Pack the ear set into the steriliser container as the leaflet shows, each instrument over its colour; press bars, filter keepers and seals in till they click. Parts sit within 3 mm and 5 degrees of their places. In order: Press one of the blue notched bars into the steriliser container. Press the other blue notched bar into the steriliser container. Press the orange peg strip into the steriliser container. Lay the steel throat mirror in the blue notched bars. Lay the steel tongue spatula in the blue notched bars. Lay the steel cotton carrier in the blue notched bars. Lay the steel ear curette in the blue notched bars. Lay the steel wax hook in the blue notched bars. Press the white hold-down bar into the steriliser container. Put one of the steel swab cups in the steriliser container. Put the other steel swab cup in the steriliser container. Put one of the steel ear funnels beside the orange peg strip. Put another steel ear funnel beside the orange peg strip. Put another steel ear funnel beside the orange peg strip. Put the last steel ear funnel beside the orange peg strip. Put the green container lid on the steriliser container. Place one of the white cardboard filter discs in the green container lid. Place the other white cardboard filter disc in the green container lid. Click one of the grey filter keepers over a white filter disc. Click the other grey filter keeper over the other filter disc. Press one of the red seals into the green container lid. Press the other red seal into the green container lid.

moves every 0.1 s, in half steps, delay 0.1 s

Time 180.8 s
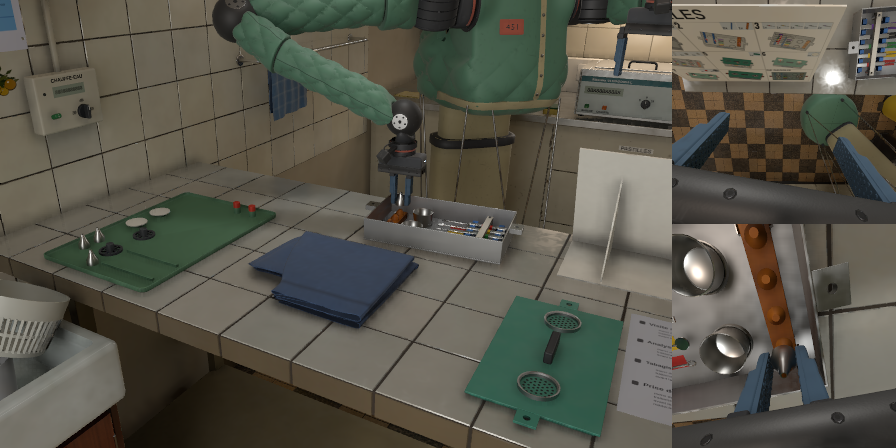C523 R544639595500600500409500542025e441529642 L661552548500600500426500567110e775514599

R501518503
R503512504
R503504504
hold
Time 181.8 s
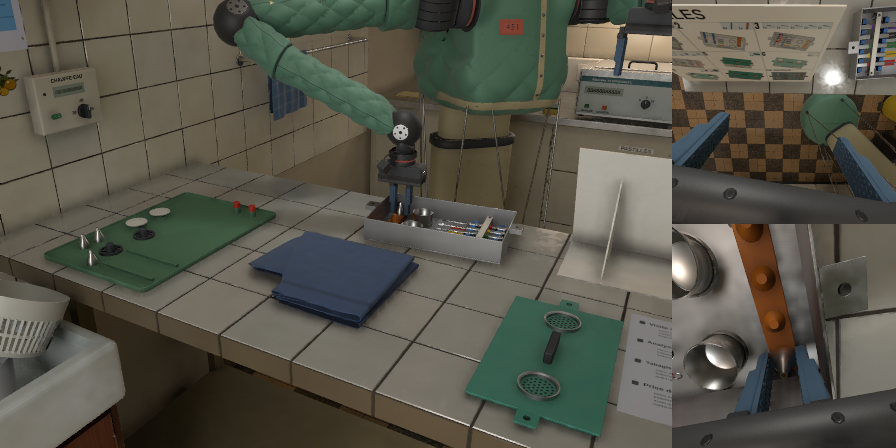C523 R544644595500600500409500542026e442530639 L661552548500600500426500567110e775514599

R501494503
R501486503
R503474504
R504452502
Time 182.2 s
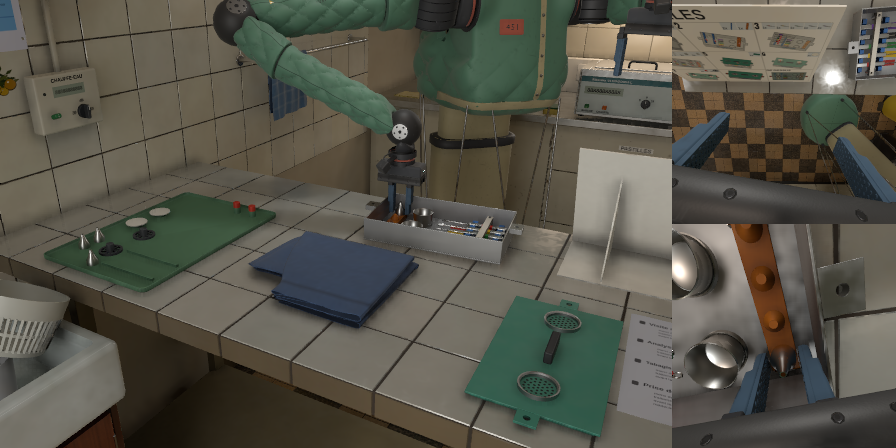C523 R544643596500600500409500542031e442530640 L661552548500600500426500567110e775514599

R500432500
R487422498
R468424493500504500525
R437446479500508500500e486482571
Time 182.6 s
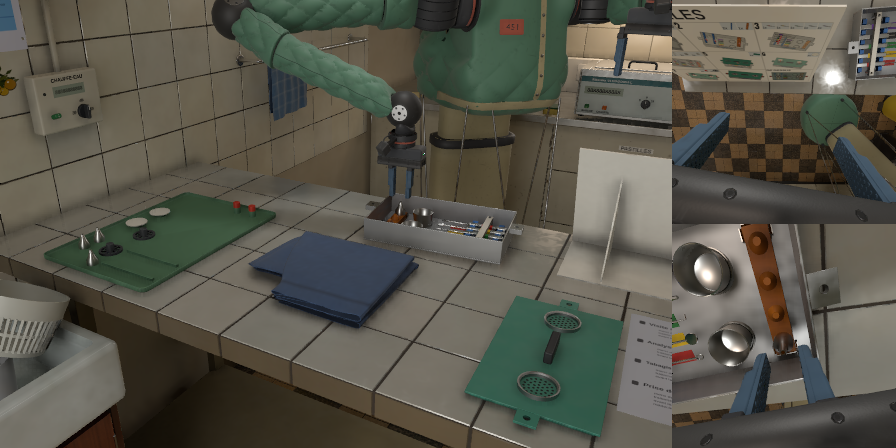C523 R543630595500600500409500542031e439526647 L661552548500600500426500567110e775514599

R406470468500510500500e486490580 Le493506492
R391488462500512500500
R381494457500514500500
R380500459500512500500
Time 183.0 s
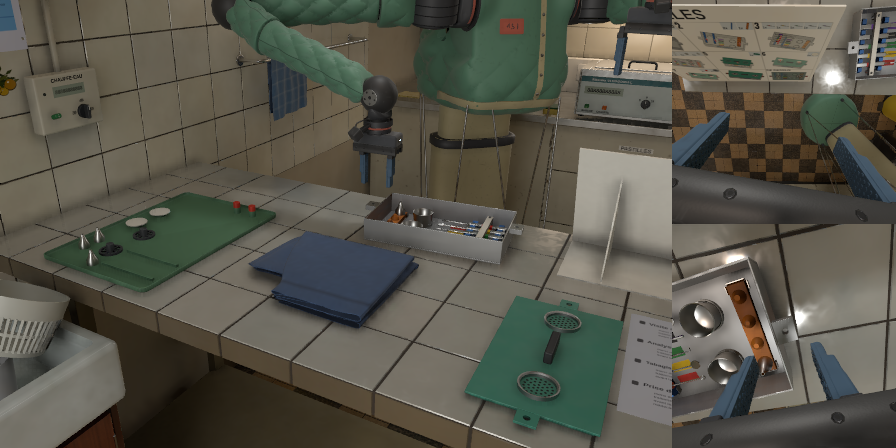C523 R525623588500600500412500548056e436522666 L661552548500600500426500567110e775514599

R384496459499512502500e499498538
R382496458499514502500e499502529
R384496459499514502500e501500516
R380496459499514502500e500500504
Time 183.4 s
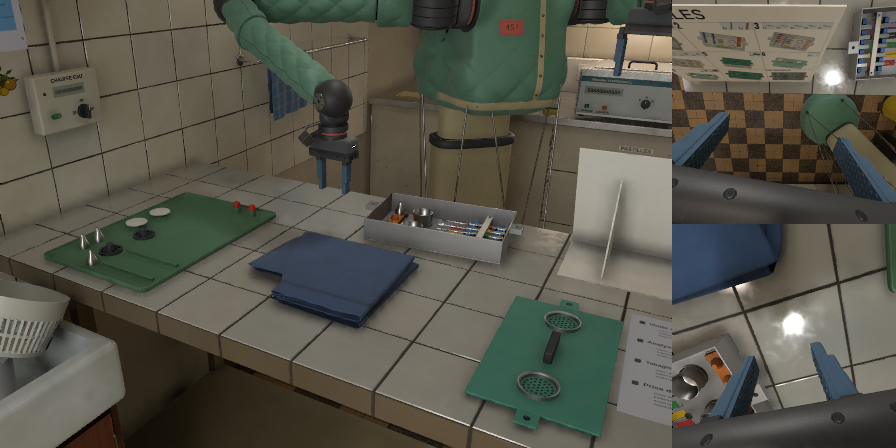C523 R499623579500600500418500557056e435521678 L661552548500600500426500567110e775515599

R381498460499512502500e501502498
R382496458499512502500e499502488
R383498461500512500500e500504482
R382498458499514502500e499502475
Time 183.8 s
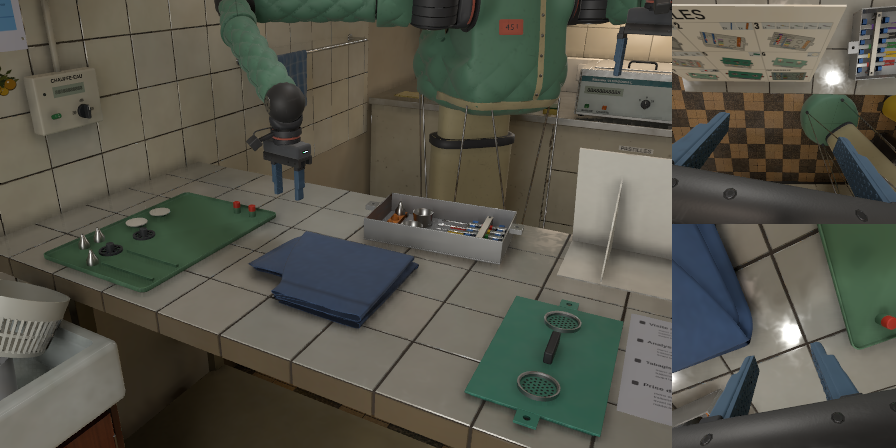C523 R473623569500600500423500564056e435521681 L661552548500600500426500567110e775514599

R382500458499514502500e499506466
R382500458499512502500e499506457
R383500461499512502500e502506452
R382502458499514502500e503506445
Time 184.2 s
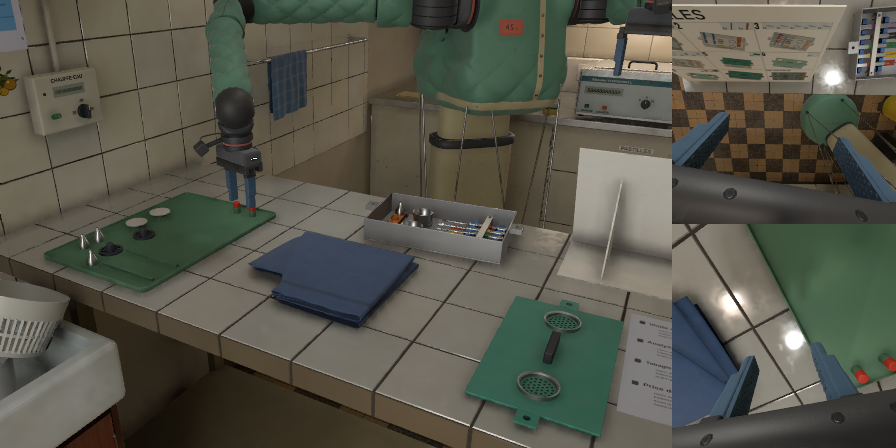C523 R447624560501600500430500572056e435521678 L661552548500600500426500567110e775515599

R382504458499514502500e504510435
R381504460499512502500e505510428
R383506461499512502500e508510419
R382508458499514502500e511510409
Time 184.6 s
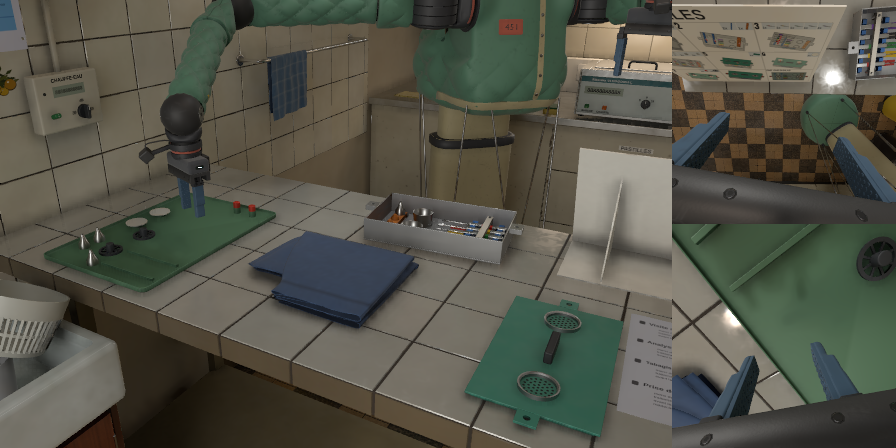C523 R421625550501600500438500578056e436523668 L661552548500600500426500567110e776514600

R384508459499514502500
R386508460501512503500
R388508461500512504500
R394508462498512504500
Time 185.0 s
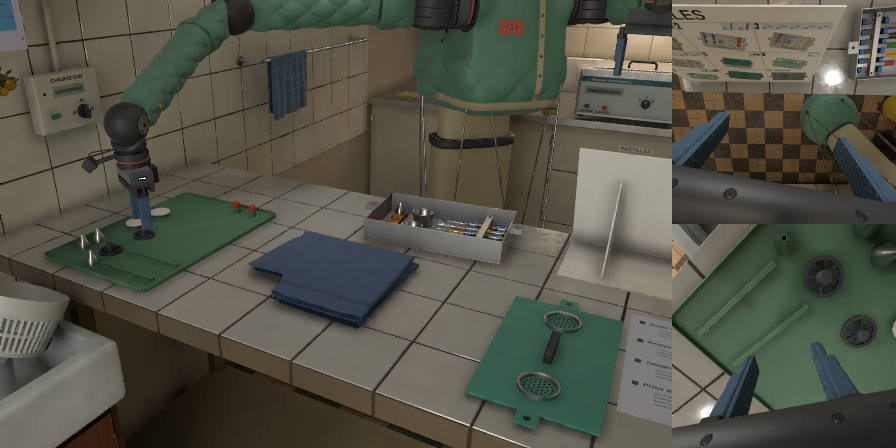C523 R395628541501600500446500584056e438525651 L661552548500600500426500567110e776515600

R406508468499510502500
R431516476499508502500e548538374
R456528484
R481524493500502504500
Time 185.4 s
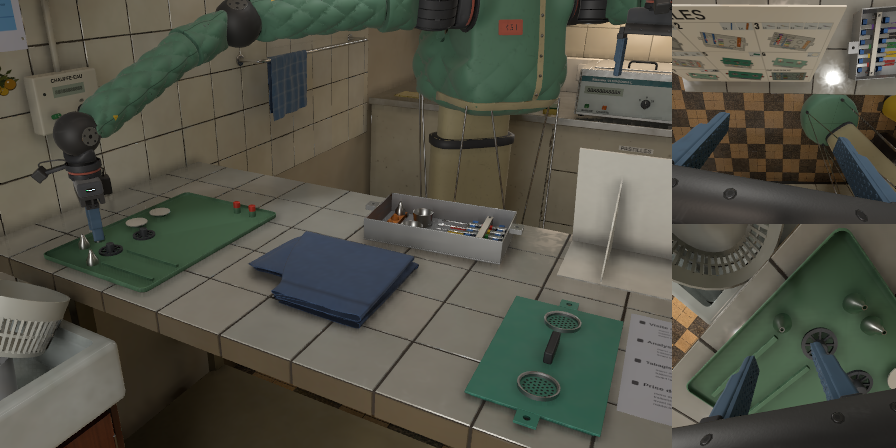C523 R374632533501600500452501588056e445530629 L661552548500600500426500567110e776514600

R497518501
R504506506
hold
R504494505500500500500
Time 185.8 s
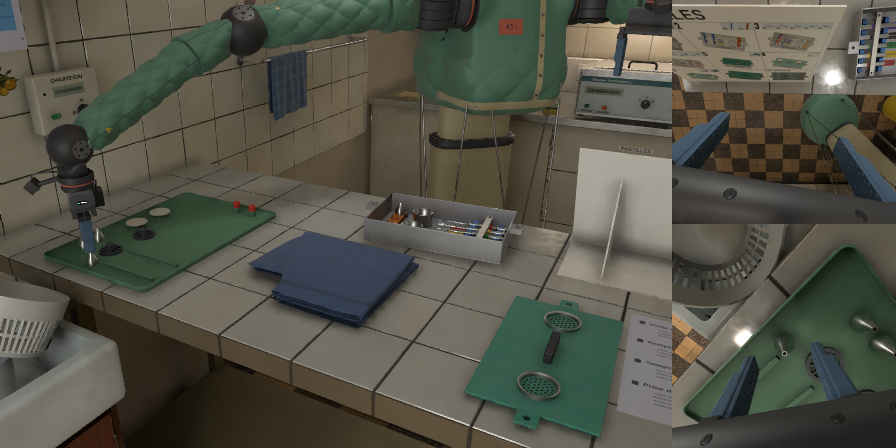C523 R371637532500600500453500588056e448533623 L661552548500600500426500567110e776514600

hold
hold
R504504505500500500480
R504512506
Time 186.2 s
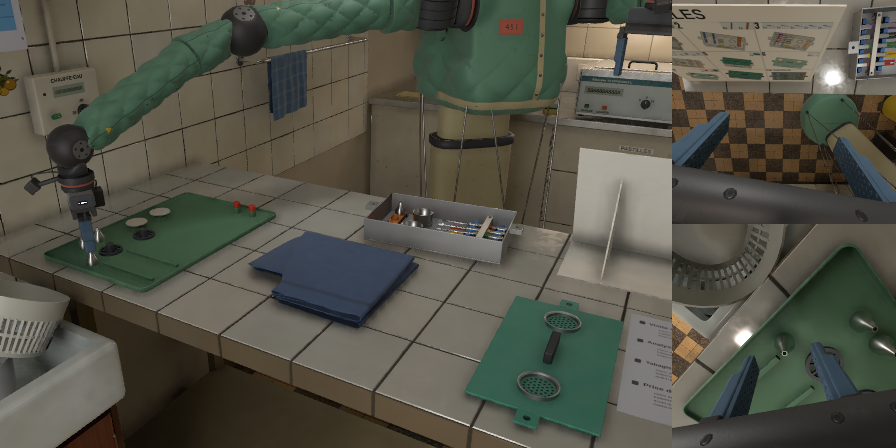C523 R371637532500600500453500588056e448534623 L661552548500600500426500567110e776514600

R504518505
R504520505
R504522505
R504520505
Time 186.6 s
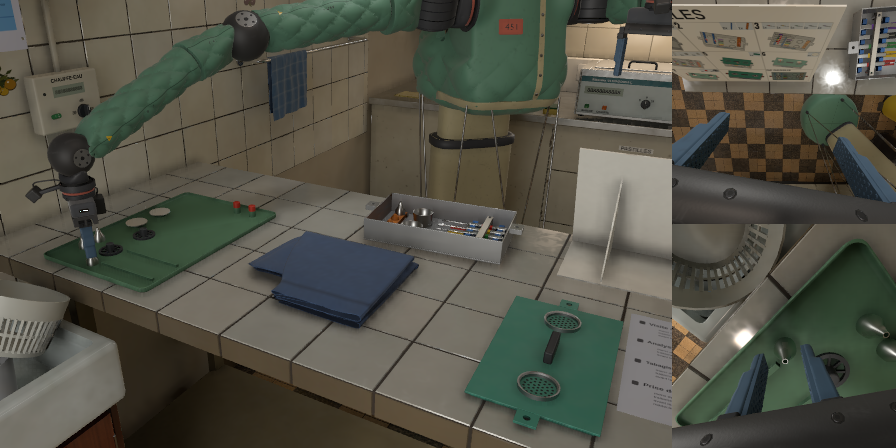C523 R371642532500600500453500588036e450536620 L661552548500600500426500567110e776514600

R506516505
R506512505
hold
hold
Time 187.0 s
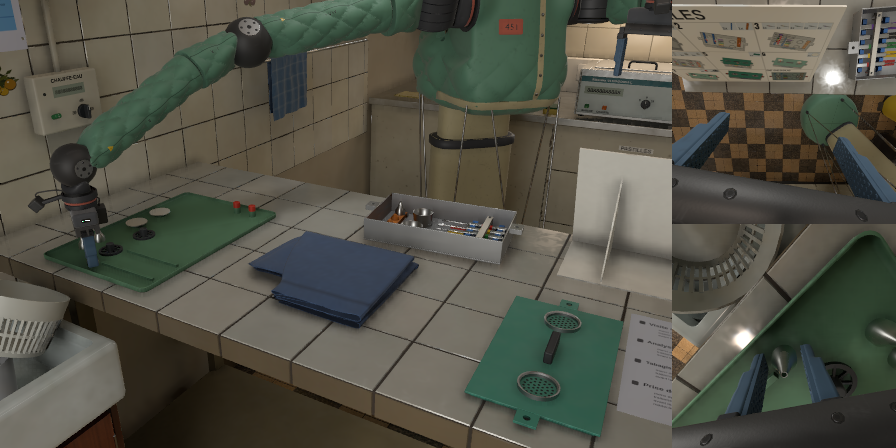C523 R371647532500600500453500588036e452540618 L661552548500600500426500567110e776514600

hold
R504492505500500500464
hold
hold
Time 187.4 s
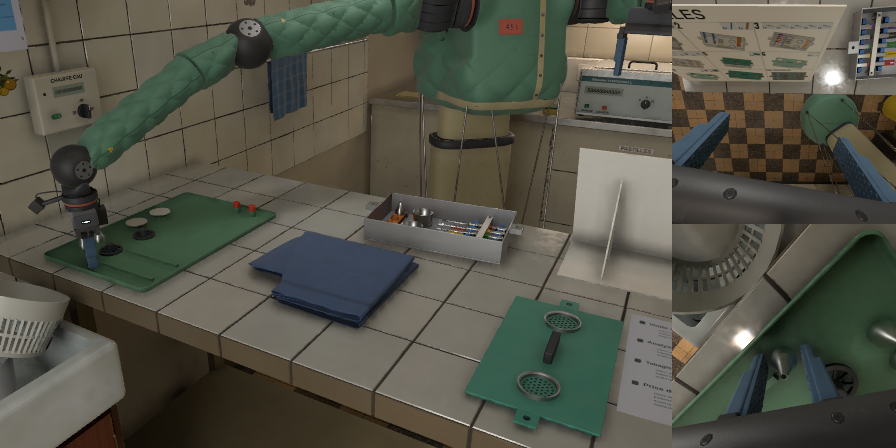C523 R371647532500600500453500588036e452540617 L661552548500600500426500567110e776514600

R506494505
hold
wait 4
R506492505
hold
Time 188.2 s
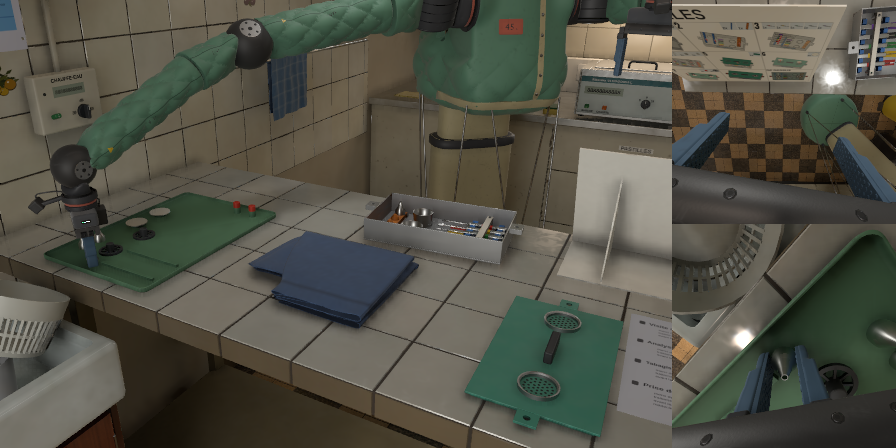C523 R371647532500600500453500588025e452540617 L661552548500600500426500567110e776514600

hold
hold
R504480506
R505466507
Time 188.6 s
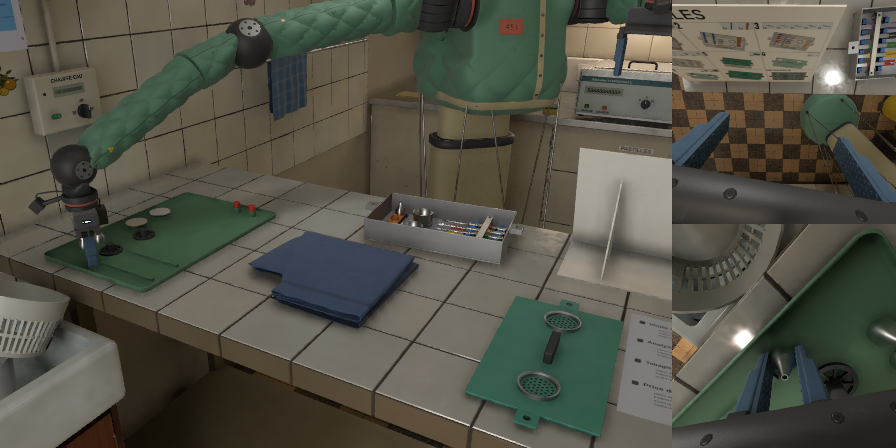C523 R371647532501600500453500588025e452540618 L661552548500600500426500567110e776514600

R505444507
R511428505
R521418511500498500500
R541418516500496500500
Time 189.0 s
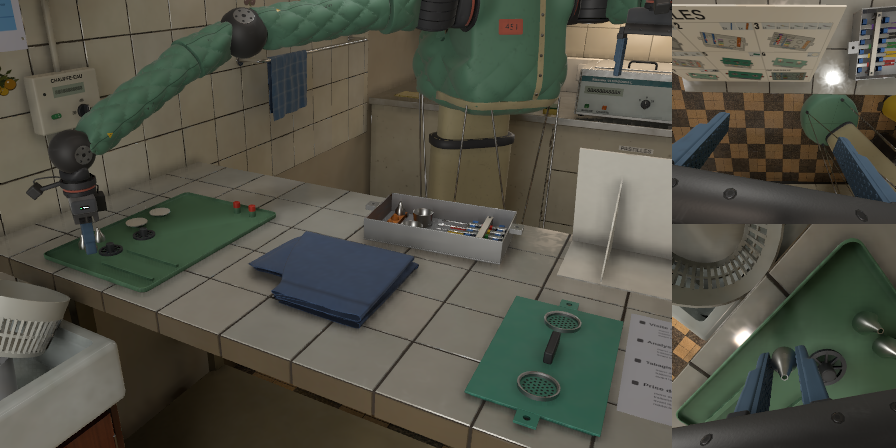C523 R372637532500600500453500588025e448533624 L661552548500600500426500567110e776514600

R570436527500494500500
R597456534500490500500
R615476539501488498500
R623492540502486496500e486496562
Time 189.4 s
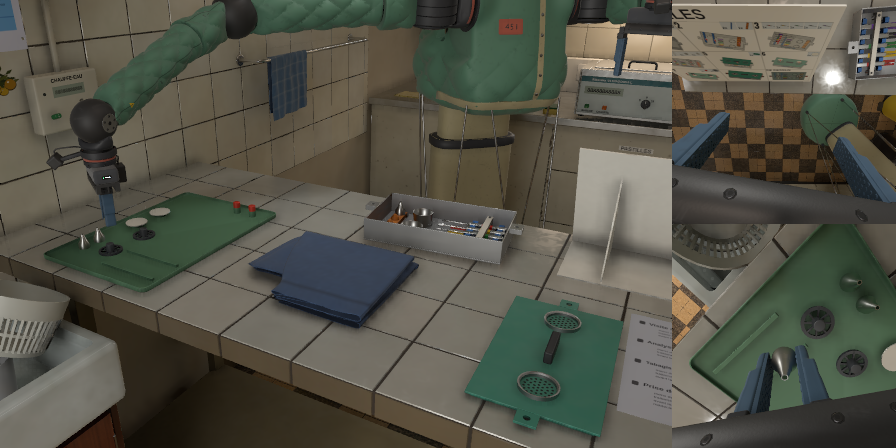C523 R386624537499600500449500586025e440525646 L661552548500600500426500567110e776514600

R627500542501486498500e491502556
R628500543501486498500e494504551
R629498541499486497500
R627500542500486496500
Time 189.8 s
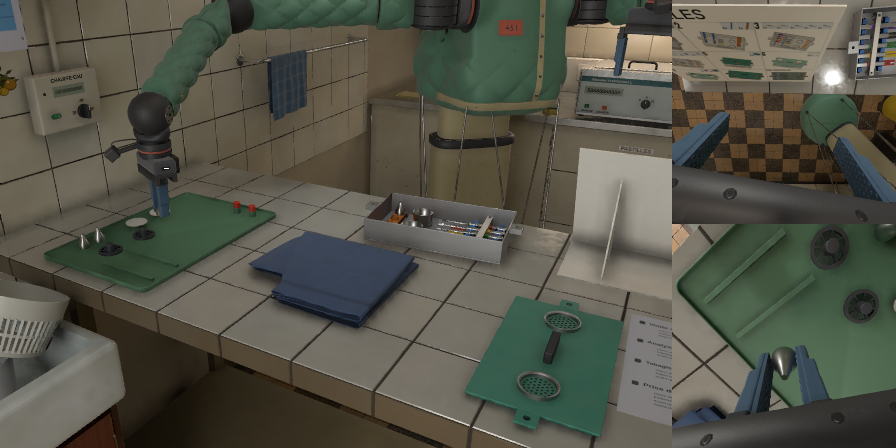C523 R412623545498600500440499580025e436524664 L661552548500600500426500567110e776514600

R628502545502486496500
R628500543501486498500e500500518
R628504543501486498500e500506513
R628504543501486498500
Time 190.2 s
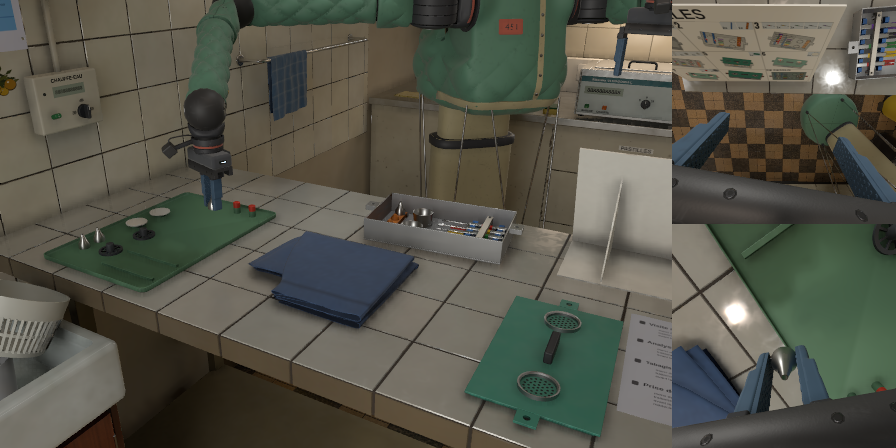C523 R438623554499600499432500574025e435523674 L661552548500600500426500567110e776514600

R626504544501486498500
R628506543501486498500
R629506541501486498500e502500483
R625506541501486498500e501506476
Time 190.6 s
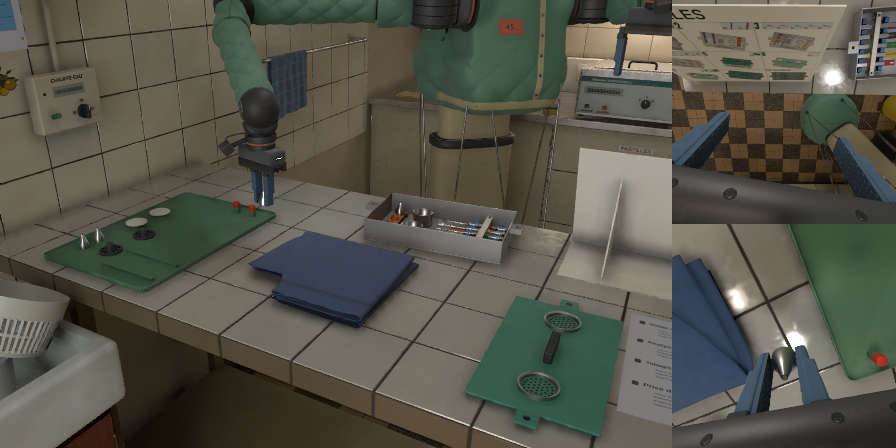C523 R466624563499600499425500566025e435522678 L661552548500600500426500567110e776514599

R628508543501486498500e501504467
R626510544501486498500e502504461
R624510543501486498500e503506450
R625508541501486498500e505506437
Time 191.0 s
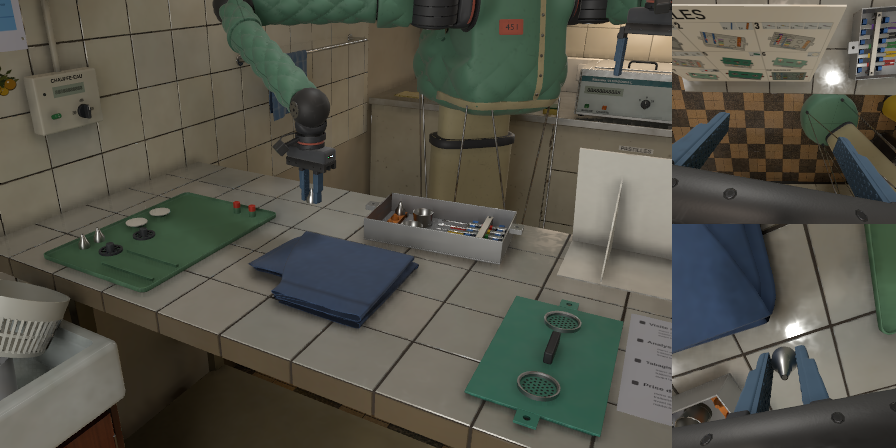C523 R492626571500600499419500558025e435523674 L661552548500600500426500567110e775514599

R624512543500486500500e507506425
R622512542500486500500e510510420
R615510539501488498500
R602508534501490498500
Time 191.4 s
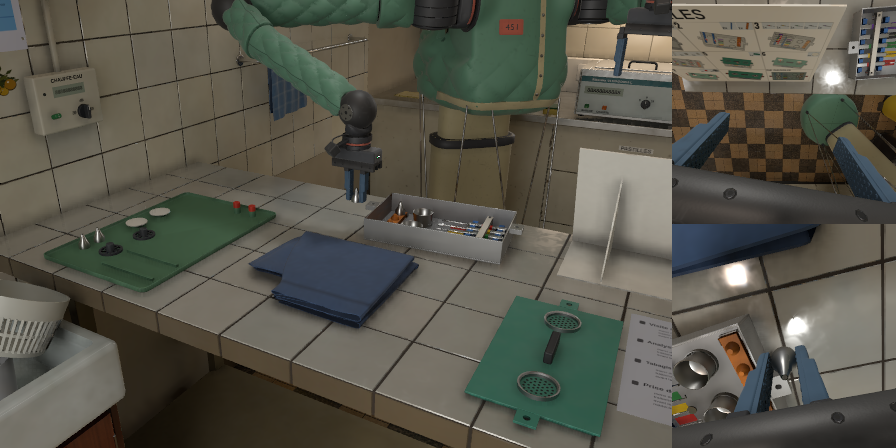C523 R519629580499600499413500549025e437524662 L661552548500600500426500567110e775514599

R583508531500490500500
R566506525500492500500
R543502517
R526500511500498500500
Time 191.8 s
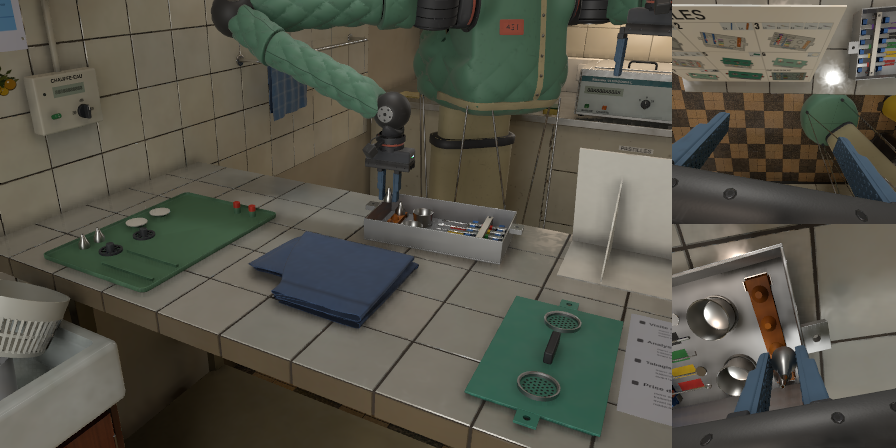C523 R537631586500600500410500543025e439526648 L661552548500600500426500567110e775514599

R512498506
hold
hold
hold
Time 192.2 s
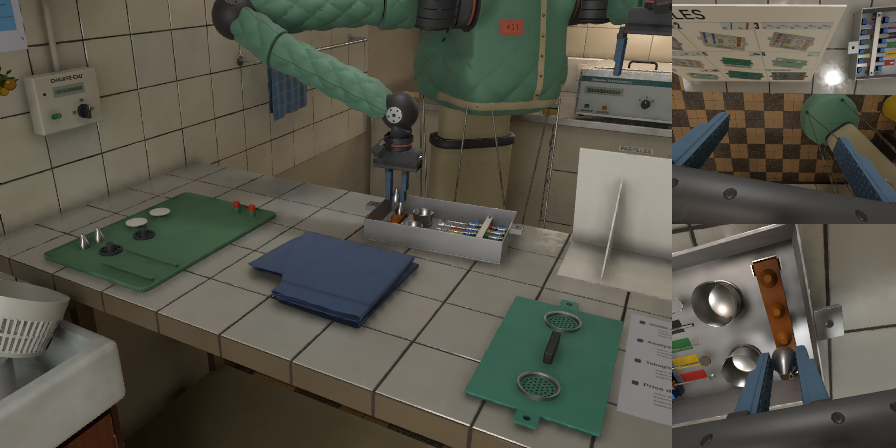C523 R541632587500600500409500542025e440527645 L661552548500600500426500567110e775514599

hold
hold
R500498500
hold
R501498503
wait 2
R501506503
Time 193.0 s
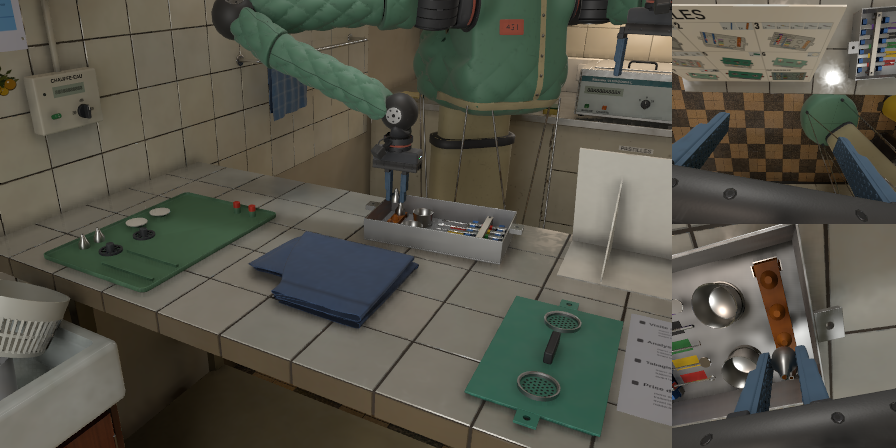C523 R540632587500600500409500542025e440527645 L661552548500600500426500567110e775514599

R499518502
R500532500
R500540500
R502536501
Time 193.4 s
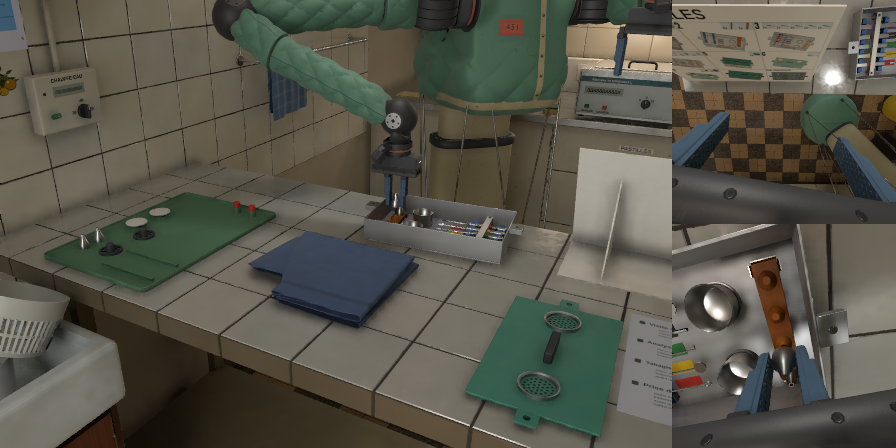C523 R540636587500600500409500542025e441528643 L661552548500600500426500567110e775514599

R501526503
R501516503
R501510503
hold
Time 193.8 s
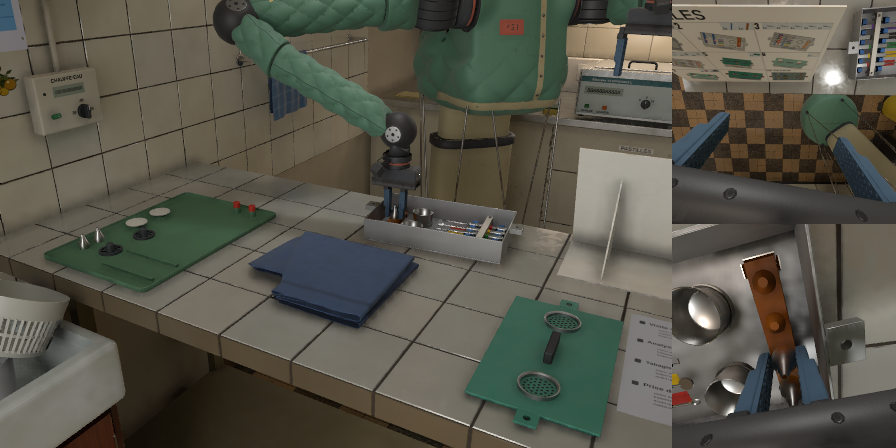C523 R540643586500600500409500542025e442529639 L661552548500600500426500567110e775514599

hold
R501498503
hold
R501498503500498500510
R501498503500498500506
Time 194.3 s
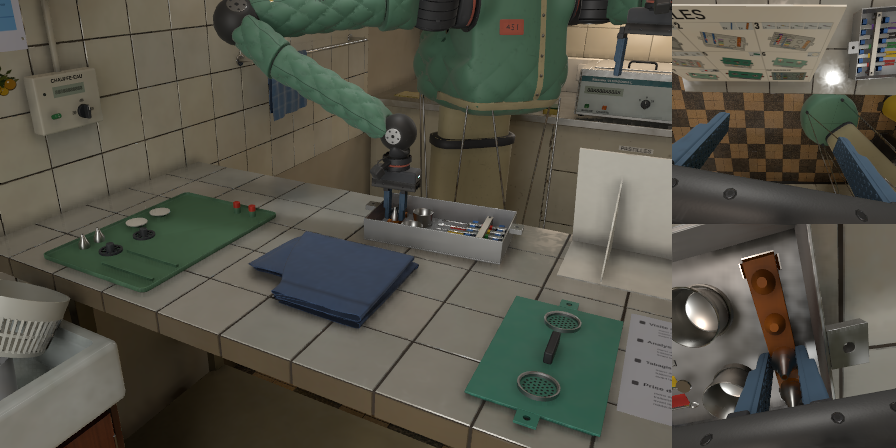C523 R540644586500600500409500542025e442529639 L661552548500600500426500567110e775514599

R501498503500500500500
hold
R503496504
R503486504
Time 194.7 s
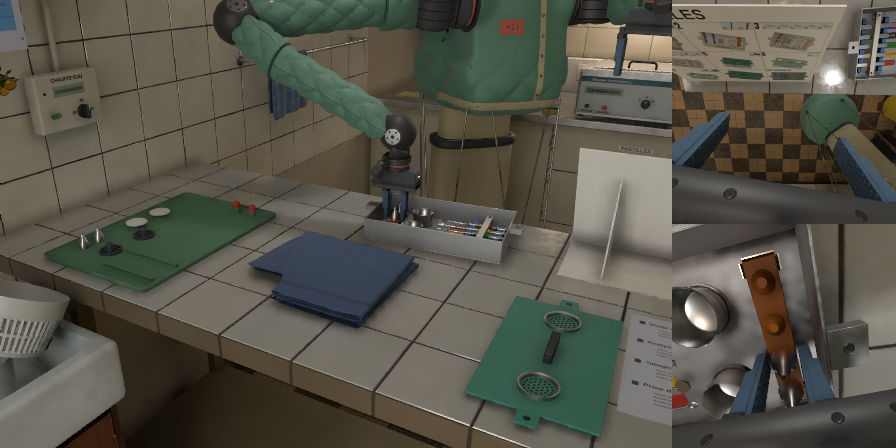C523 R540644586500600500409500542031e442529639 L661552548500600500426500567110e775514599

R501472503
R501448503
R499428502
R485420499500498500500
